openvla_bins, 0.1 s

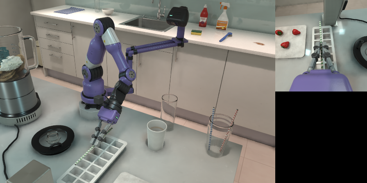R -137 165 790, -40 85 -34, -87 -24 43, 5. Camera 649, 2 -87 -49

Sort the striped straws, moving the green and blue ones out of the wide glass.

137 123 126 128 139 117 0
